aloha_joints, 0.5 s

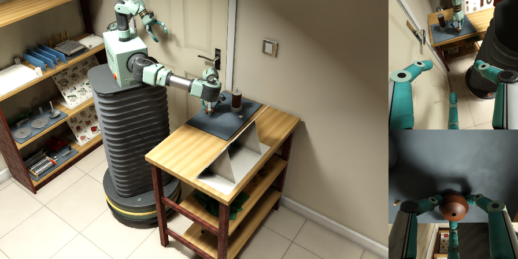R joints 80 49 -101 116 -132 92 42, 420 -234 851, -1 -1 -100, -100 1 1, 51, tips 0 -32 146, 29 17 146, -30 17 146. L joints 5 66 35 136 -92 106 -120, 301 276 1131, 26 -72 -64, -79 -54 29, 90, tips 0 53 147, 46 -26 147, -46 -26 147. Torso joints 386. Base. Camera -384 -1853 2183, 31 71 -63, 91 -41 -2
[0.092, 1.160, 0.613, 2.366, -1.604, 1.854, -2.097, 0.63, 0.000, 0.053, 0.147, 0.046, -0.026, 0.147, -0.046, -0.026, 0.147, 1.398, 0.861, -1.761, 2.031, -2.296, 1.602, 0.741, 0.36, 0.000, -0.032, 0.146, 0.029, 0.017, 0.146, -0.030, 0.017, 0.146, 0.386, 0.000, 0.000, 0.000]

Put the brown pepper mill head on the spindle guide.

[0.083, 1.153, 0.616, 2.368, -1.611, 1.856, -2.102, 0.63, 0.000, 0.053, 0.146, 0.046, -0.027, 0.147, -0.046, -0.026, 0.147, 1.577, 0.878, -1.731, 2.059, -2.170, 1.728, 0.638, 0.25, 0.000, -0.018, 0.142, 0.012, 0.007, 0.140, -0.013, 0.008, 0.141, 0.389, 0.000, 0.000, 0.000]
